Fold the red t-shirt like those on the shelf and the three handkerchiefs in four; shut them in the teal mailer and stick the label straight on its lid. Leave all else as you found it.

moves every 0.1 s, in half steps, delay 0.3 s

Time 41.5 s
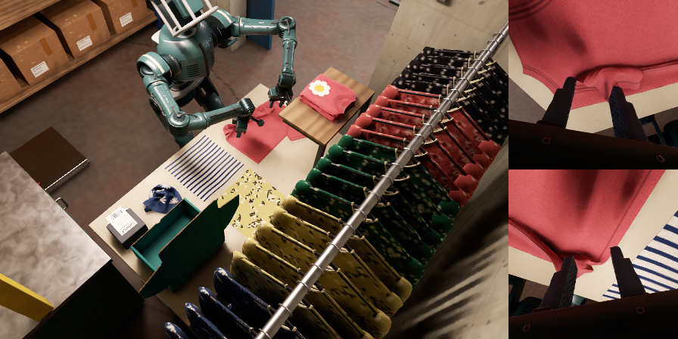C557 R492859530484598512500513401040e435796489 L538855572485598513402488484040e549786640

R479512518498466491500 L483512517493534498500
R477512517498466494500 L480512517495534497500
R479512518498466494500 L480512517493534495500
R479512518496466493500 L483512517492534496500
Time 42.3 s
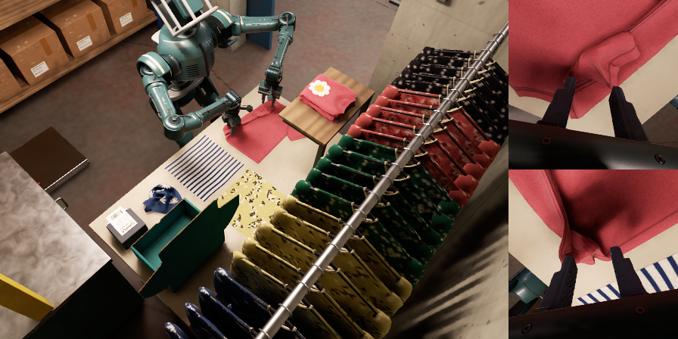C557 R483863539494600503552506415040e431798487 L529859580495600505407494537040e549789649

R480510520499468493500 L482512515493530498500
R488506510499480496500 L489506509496520498500
R497502503499494498500
hold
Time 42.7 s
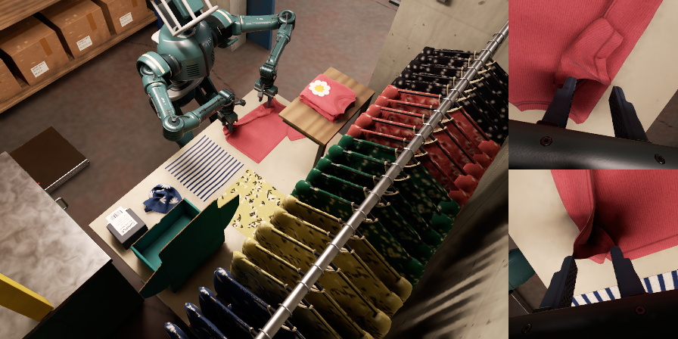C557 R478866543499600501572502431040e430799487 L525862584499600501420499560040e549789653

hold
hold
R500500500499500498490 L500500500499498498490
R498504501491500489500 L497504503492500491500
R497508505482500479500e514490507 L494510505486500483500
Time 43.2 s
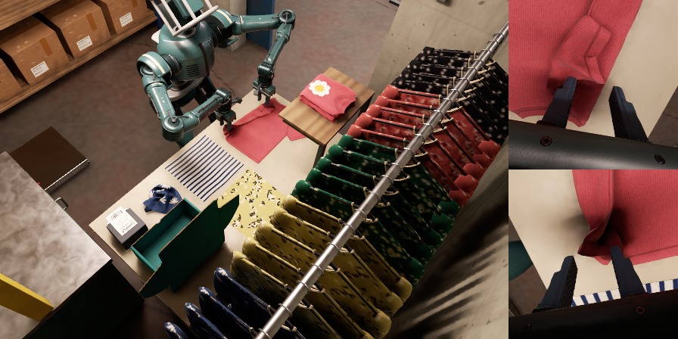C557 R477866544500600500576500435040e430799487 L524862584500600500424500565040e549789653

R494508508478500474500e518494509 L492510506482500479500e499502517
R494506508478500474500 L492508506482500476500
R494506508479502476500 L494508505481500477500
R494508508479502476500 L492512506482500479500
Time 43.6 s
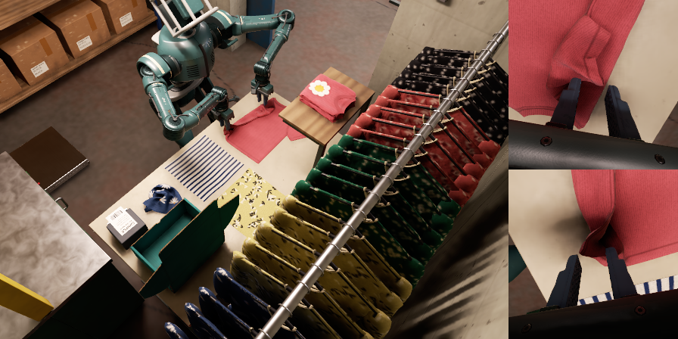C557 R476868545513599489575483436030e432798488 L523864585511599491425514564030e549790656

R495506507478500474500 L494508505482500479500
R495506507481500477500 L493508504483500480500
R498510504488500486500 L498510501488498486500
R503514500495500494500 L503514497494500492500
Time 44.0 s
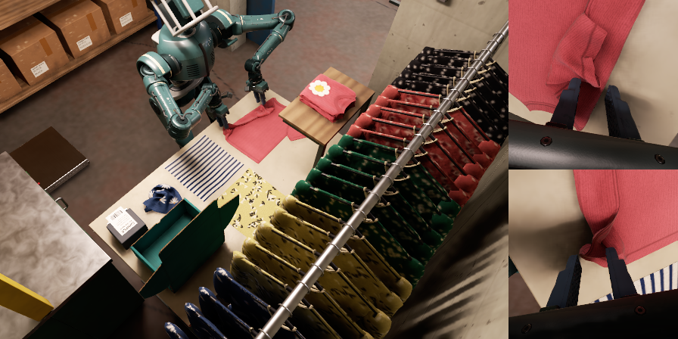C557 R475869546531591473569459441030e438801491 L522866587527593477429536561030e549793658

R505516496 L505516496
R506514495499500498500 L505512496497500497500
R508508494 L506506495496500495500
R509502492 L509504492496500495500
